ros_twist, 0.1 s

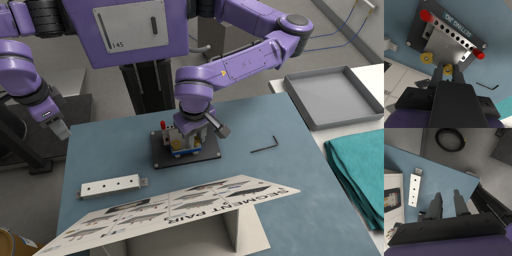R 400 -223 1043, 0 0 -100, -88 -48 0, 30. L 466 112 977, -1 0 -100, -37 93 0, 25. Base. Camera 817 40 1537, -57 10 -81, 21 98 -2

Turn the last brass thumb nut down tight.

right_twist: {linear: {x: 0.000, y: 0.000, z: 0.000}, angular: {x: 0.00, y: 0.00, z: 0.00}}
right_gripper: {position: 0.030}
left_twist: {linear: {x: 0.000, y: 0.000, z: 0.000}, angular: {x: 0.01, y: -0.01, z: -2.24}}
left_gripper: {position: 0.000}
cmd_vel: {linear: {x: 0.000, y: 0.000}, angular: {z: 0.00}}
